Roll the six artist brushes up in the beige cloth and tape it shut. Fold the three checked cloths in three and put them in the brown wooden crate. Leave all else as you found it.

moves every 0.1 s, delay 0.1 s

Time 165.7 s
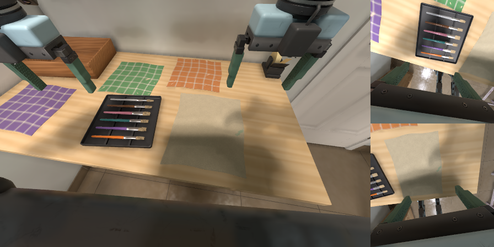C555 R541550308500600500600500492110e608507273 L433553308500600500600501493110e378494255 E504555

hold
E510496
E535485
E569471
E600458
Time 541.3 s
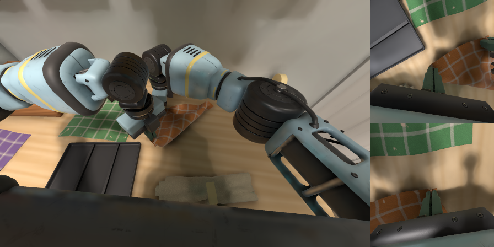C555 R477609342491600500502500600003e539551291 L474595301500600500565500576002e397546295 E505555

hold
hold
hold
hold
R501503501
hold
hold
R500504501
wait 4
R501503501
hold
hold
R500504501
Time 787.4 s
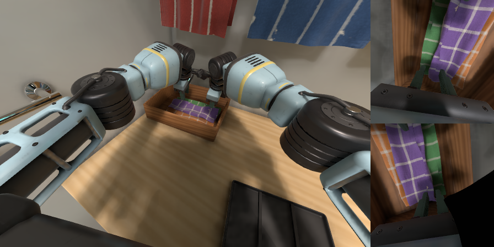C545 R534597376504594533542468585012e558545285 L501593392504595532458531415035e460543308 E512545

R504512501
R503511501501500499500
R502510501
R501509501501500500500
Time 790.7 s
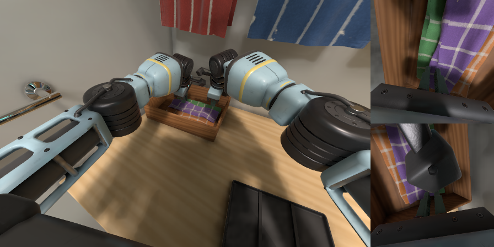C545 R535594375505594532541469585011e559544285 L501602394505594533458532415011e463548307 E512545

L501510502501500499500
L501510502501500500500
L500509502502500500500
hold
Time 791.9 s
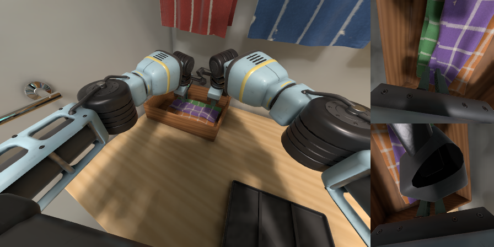C545 R535594375505594532541469585011e559544285 L501597392503595531458530414013e461546308 E512545

L500487495498500501500e498489500
L499492498
L500498499
hold
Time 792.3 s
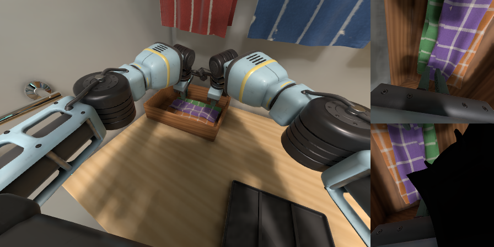C545 R535594375505594532541469585011e559544285 L501594391503596529458528414013e460543308 E512545

hold
R501497494498500501504 L500497495498500500504
R501493488496500502508e516493499 L501493490497501500508
R502490483495500502500e520490499 L501490487496501501500
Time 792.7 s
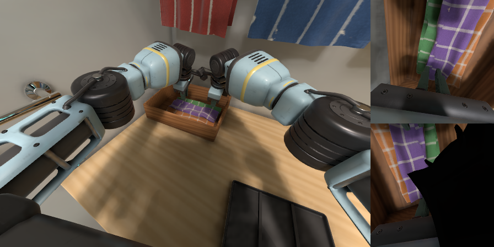C545 R535593373503595530542471586019e562542285 L501592388503596527457526413021e458542308 E512545

R502490481495500502504 L500490485495500501504
R502489480494501503500 L500488483495500501500
R503488478493501503506 L500488482495500501504
R502486476493500503500 L501486481494500501500
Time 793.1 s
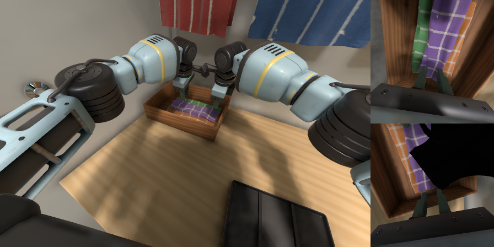C545 R536588364500598522543480588029e571539284 L501587381501598521457519412029e453538309 E512545

R503486475493500503509 L501487479493501501510
R508489472493500502500 L505488477494501501500
R514490469494500501511 L509490475494500501510
R518491466494500501500e535493489 L513491473494500502500e502492499
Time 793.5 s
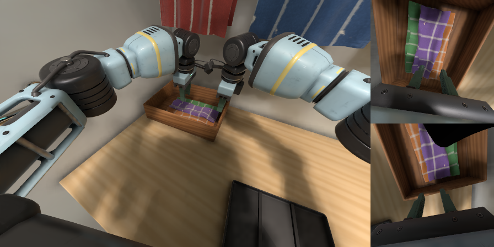C545 R539583352497599513544490589049e583537281 L503582372499599512456510411049e450535310 E512545

R519491465494500501510 L514491472494500502511e502490498
R519491465494500501500 L514490472494500501500
R519492465495500500511 L514490472494500500510
R522492463496500499500 L518491469495500500500
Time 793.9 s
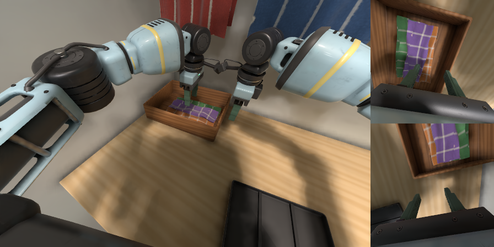C545 R547579337496600505544497590070e597535275 L509579360498600503456502410070e451532309 E512545

R524491463497500499511 L522491466496500500511
R525491463497500499500 L524490465497500499500
R525492464497500498509 L523490466497500499509
R524491465e528494476 L522491467e506493497
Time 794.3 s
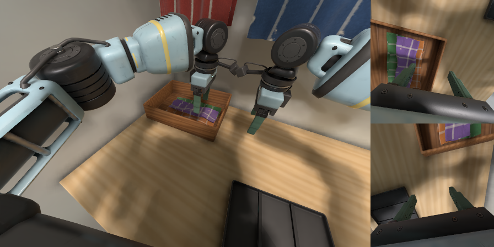C545 R557575321498600501544499590090e611534266 L518574345498600499456498410090e452530309 E512545

R524491465498501499506 L523492467498501499506e510491497
R524492467498502499500 L523492468498502499500
R524493469499502499506 L523492470499502500506
R523494471500502500500 L521493472500502500500
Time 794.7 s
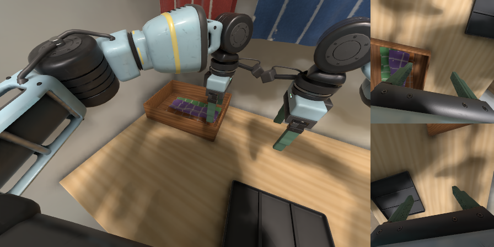C545 R568572306500600500546500589102e623532255 L528571331499600497454497411102e457527307 E512545

R521494472500502500504 L520494473500503500504
R519494474499503500500 L519494475
R518495477499503500504 L517494478500502500504
R516496480 L515495481500502500500
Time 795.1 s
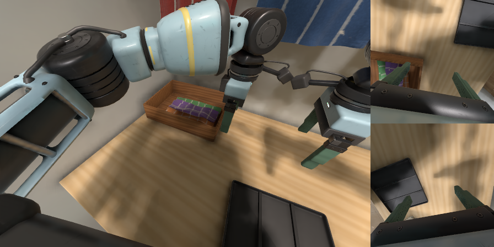C545 R576569295500600500549500587110e630533244 L536569320498600497451497413110e462526305 E512545

R513496483500501500500 L512496484499502500500
R508497490 L507498490
hold
L500500500
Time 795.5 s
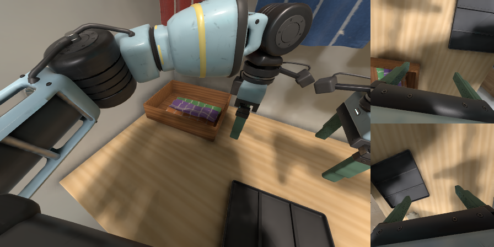C545 R580568290499600500550500586110e633534238 L539567316498600497450496414110e465525304 E512545

R499500500
hold
hold
hold
L501500500
